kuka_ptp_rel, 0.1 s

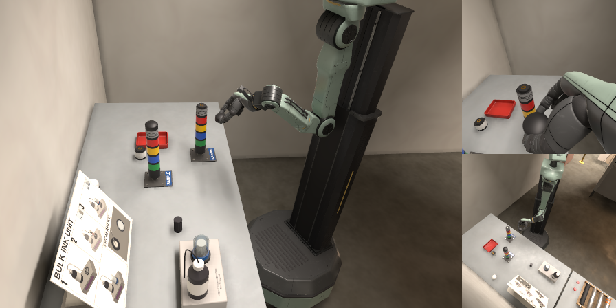R joints 1 -12 141 -53 -106 106, 403 -192 306, 56 -31 -77, -50 -87 -1, 27, tips 20 24 149, 20 86 150, 8 54 76, -14 52 67. Torso joints 755. Base. Camera 1097 879 1106, -45 -65 -61, -85 52 8

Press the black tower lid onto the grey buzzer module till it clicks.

PTP_REL {A1 4.29, A2 0.77, A3 0.71, A4 1.16, A5 0.54, A6 -2.15}
GRIP(12.3)
